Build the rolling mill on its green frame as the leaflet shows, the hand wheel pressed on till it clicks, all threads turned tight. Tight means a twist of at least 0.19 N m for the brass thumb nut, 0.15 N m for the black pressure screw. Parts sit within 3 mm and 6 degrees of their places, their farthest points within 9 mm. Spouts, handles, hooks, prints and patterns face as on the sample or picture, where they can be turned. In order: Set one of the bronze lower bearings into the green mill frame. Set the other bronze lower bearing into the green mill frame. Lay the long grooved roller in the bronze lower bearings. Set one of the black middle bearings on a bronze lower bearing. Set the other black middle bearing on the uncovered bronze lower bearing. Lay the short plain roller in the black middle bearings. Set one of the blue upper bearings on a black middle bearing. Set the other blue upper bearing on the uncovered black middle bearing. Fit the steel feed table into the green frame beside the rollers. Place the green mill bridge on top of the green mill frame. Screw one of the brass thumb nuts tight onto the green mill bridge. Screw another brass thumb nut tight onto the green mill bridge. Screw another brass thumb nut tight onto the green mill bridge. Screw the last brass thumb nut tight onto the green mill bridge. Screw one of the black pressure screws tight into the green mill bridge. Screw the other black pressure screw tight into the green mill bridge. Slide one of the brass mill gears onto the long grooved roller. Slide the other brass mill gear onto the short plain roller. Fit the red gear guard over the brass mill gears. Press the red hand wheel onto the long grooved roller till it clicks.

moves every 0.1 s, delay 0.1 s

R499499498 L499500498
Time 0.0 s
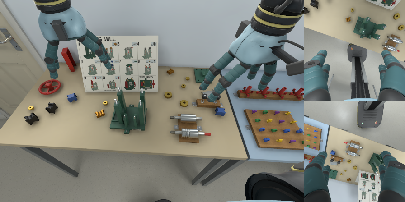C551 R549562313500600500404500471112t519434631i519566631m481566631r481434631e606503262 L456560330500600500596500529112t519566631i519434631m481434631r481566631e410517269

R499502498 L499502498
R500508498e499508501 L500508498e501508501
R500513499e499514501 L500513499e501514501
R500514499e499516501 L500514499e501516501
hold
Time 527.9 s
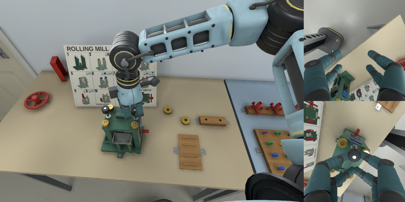C551 R483601321492600496541500409017t517483629i519516630m481505625r481496625e562527318 L387588271501600500428501569056t519536631i519464631m481464631r481536631e379554198

hold
Rt500518493i500470484m500481488r500519488
Rt499500500i500501500m500499500r500499500
Rt499498500i500502500m500502500r500498500
Rt500496500i500504500m500504500r500496500
Rt501493500i500507500m500511502r500489502
Rt501492500i500507500m500514503r500486503
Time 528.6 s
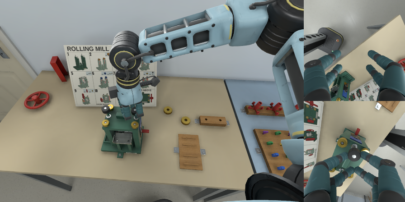C551 R483601321492600496541500409023t517480630i519520631m481508626r481492626e562527318 L387588272501600500428501569056t519536631i519464631m481464631r481536631e380554198

Rt501496501i500505500m500514504r500486504
Rm500510503r500490503
Rm500506502r500494502
Rm500504501r500496501
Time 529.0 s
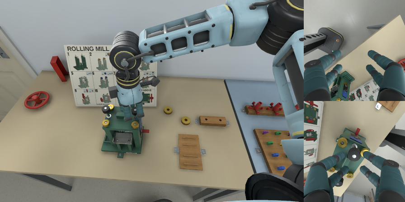C551 R483601321492600496541500409036t518474631i519526631m481522630r481478630e562527318 L387588272501600500428501569056t519536631i519464631m481464631r481536631e380554198

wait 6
R502501499
hold
hold
hold
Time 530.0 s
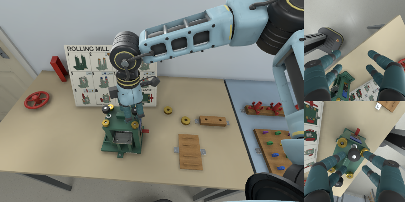C551 R483601321492600496541500409036t518474631i519526631m481525631r481474631e562527318 L387588272501600500428501569056t519536631i519464631m481464631r481536631e380554198

hold
R501487500
R501474500
R501461500
R502458499
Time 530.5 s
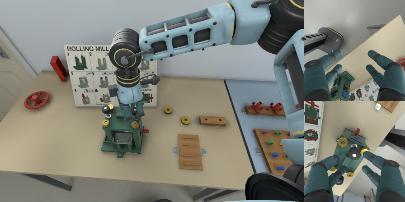C551 R483599321492600496541500409036t518474631i519526631m481525631r481474631e563526318 L387588272501600500428501569056t519536631i519464631m481464631r481536631e380554198

R502467499
R502481499
hold
hold
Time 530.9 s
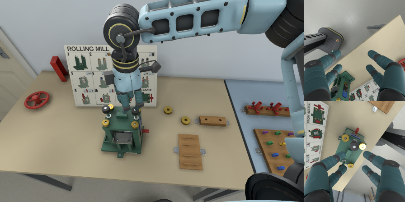C551 R483588321492600497541500409036t518474631i519526631m481525631r481474631e564523316 L387588272501600500428501569056t519536631i519464631m481464631r481536631e380554198

R501499499
hold
B501500499
B505501491
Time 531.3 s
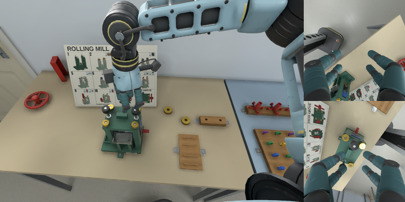C551 R483587321492600496541500409036t518474631i519526631m481525631r481474631e564522316 L387588272501600500428501569056t519536631i519464631m481464631r481536631e380554198

B513503476
B522505459
B530507445
B534508437
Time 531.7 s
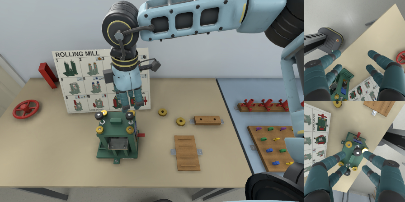C551 R483587322492600497541500409036t518474631i519526631m481525631r481474631e562523318 L387588272501600500428500569056t519536631i519464631m481464631r481536631e381554196

B536508434
B535507436
B531506443
B524505455
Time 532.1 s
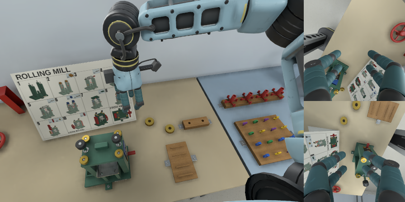C551 R484587321492600496541500409036t518474631i519526631m481525631r481474631e563522315 L387589271501600499428501569056t519536631i519464631m481464631r481536631e382554193

B515503471
B506501487
hold
hold
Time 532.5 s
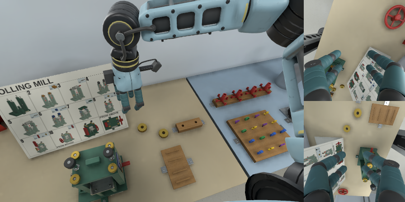C551 R484587320492600496541500409036t518474631i519526631m481525631r481474631e564522315 L387588271501600499428501569056t519536631i519464631m481464631r481536631e380554196

hold
hold
hold
hold
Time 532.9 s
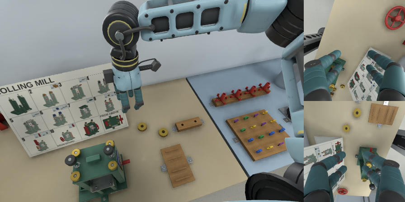C551 R483587321492600496541500409036t518474631i519526631m481525631r481474631e564522317 L387588272501600500428501569056t519536631i519464631m481464631r481536631e380554199

hold
hold
R517499499500503500500t500496500i500504500m500505500r500495500 L509504511501502499500
R534500502500506499500 L518510526501504498500
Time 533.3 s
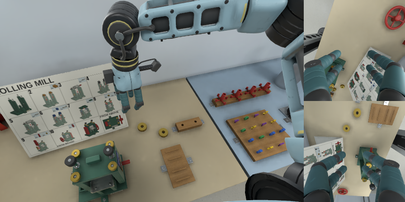C551 R484587321492600497541500409036t518474631i519526631m481526631r481474631e564522316 L387588272501600500428501569056t519536631i519464631m481464631r481536631e380554198

R555500504500511499500m500504500r500496500 L533516541501506497500
R570501505500513498500 L548518550502507496500
R579500505500515498500 L560518551503508495500
R583500504499516497500 L567518549504508494500
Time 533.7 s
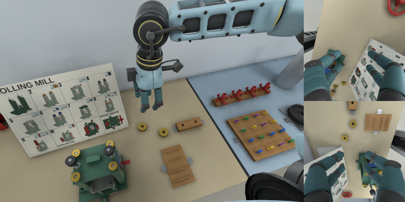C551 R500587323493600498530500405043t518470631i519530631m481530631r481470631e577523314 L397593284504600500432503573056t519536631i519464631m481464631r481536631e377549208

R583500503499516497500e568517465 L570517547504509494500e503479563
R584500503500516497500 L571516546504509494500e509480567
R584501503500516497500 L571516547504509494500
R584501503500516497500 L571517546504509494500
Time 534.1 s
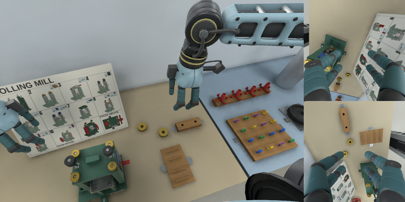C551 R526587325494600499513500401043t518470631i519530631m481530631r481470631e599528304 L418599300510599503440504580056t519536631i519464631m481464631r481536631e377542228

R584501503500517496500 L572519545504509493500
R583501503500517496500 L572522544504509493500
R583501503500517496500 L571526541505509493500e534505562
R582501503500516496500 L570530538505509494500
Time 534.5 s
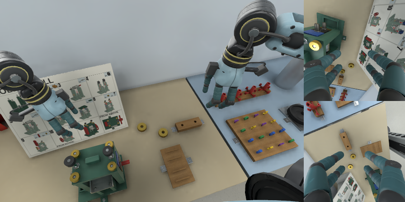C551 R552588327496600500495500400043t518470631i519530631m481530631r481470631e616541288 L439605315516599504448505585056t519536631i519464631m481464631r481536631e383540249

R573500502500514497500 L569536534505509494500
R561500501500512497500 L569541531505509494500
R541500500 L567546527506509494500
L565550524506508494500
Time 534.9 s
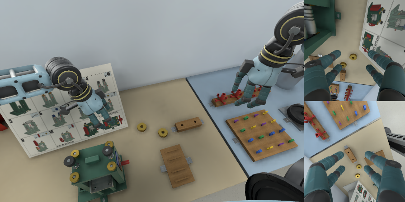C551 R574588328498600500480500402043t518470631i519530631m481530631r481470631e623554274 L461617327522597506457504590056t519536631i519464631m481464631r481536631e395544268

R508499499500502498500 L563553521506508494500
R502499499 L561555518506508494500
L554550514505508495500
L545542511505506496500
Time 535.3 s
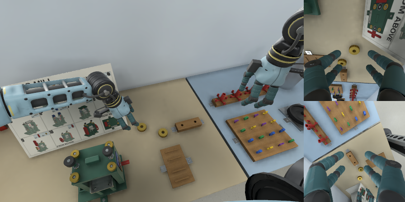C551 R578588328500600500477500403043t518470631i519530631m481530631r481470631e623556271 L481634334529595508466502594056t519536631i519464631m481464631r481536631e410554279

L530527506503504497500
L515514503
hold
hold
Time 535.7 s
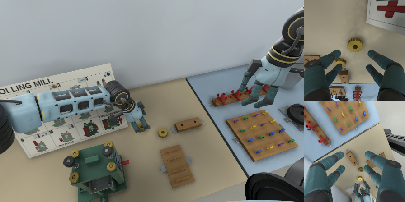C551 R578588328500600500477500403043t518470631i519530631m481530631r481470631e623556271 L490642337532594509470500595056t519536631i519464631m481464631r481536631e419563283

hold
L500500499
hold
hold
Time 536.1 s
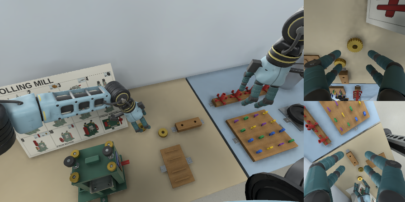C551 R578588328500600500477500403043t518470631i519530631m481530631r481470631e623556271 L491643337532594510470500595056t519536631i519464631m481464631r481536631e420563283

R498499498
R497499498
hold
hold
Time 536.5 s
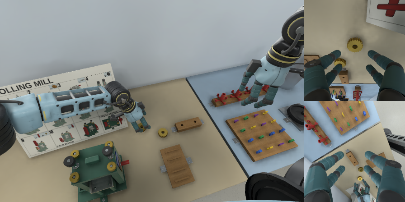C551 R577588328500600500477500403043t518470631i519530631m481530631r481470631e623556271 L491643337532594510470500595056t519536631i519464631m481464631r481536631e420563283

hold
hold
L504510500
L508521502501500499500
L508528502
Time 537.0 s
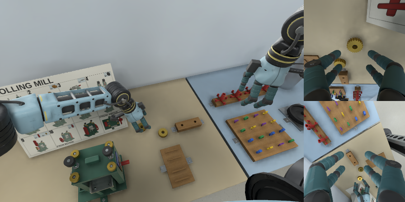C551 R577588328500600500477500403043t518470631i519530631m481530631r481470631e623556271 L491644337532594510470500595056t519536631i519464631m481464631r481536631e421563283

L505527501
L502519500
Lt500494500i500506500m500506500r500494500
L499503499t500488500i500512500m500512500r500488500
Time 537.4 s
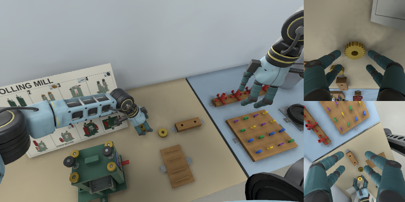C551 R577588328500600500477500403043t518470631i519530631m481530631r481470631e623556271 L493652338533594510470500595056t519536631i519464631m481464631r481536631e424569283

Lt500488500i500512500m500512500r500488500
Lt500488500i500512500m500512500r500488500
Lt500501500i500505500m500513500r500488500
Li500500499m500513500r500488500
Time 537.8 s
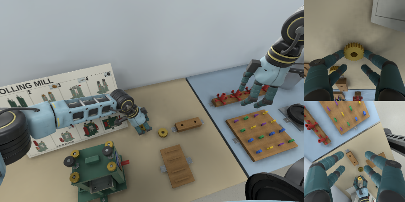C551 R577588328500600500477500403043t518470631i519530631m481530631r481470631e623556271 L493652338533594511470500595037t519525631i519472632m481477631r481522631e425569283

Lt500488497i500517495m500514495r500487495
Lt500475491i500532486m500525485r500475486
Lt500468486i500543477m500532477r500468477
Lm500524482r500476482
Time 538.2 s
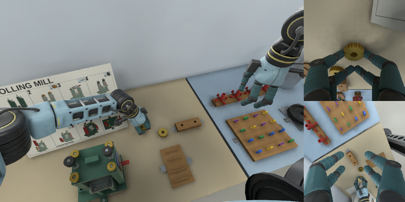C551 R577588328500600500477500403043t518470631i519530631m481530631r481470631e623556271 L493653338533594511470500595034t519524631i519474631m481495626r481506626e425569283

Lt500470486i500545475m500523484r500476484
Lr500477484
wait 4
L498499498
hold
hold
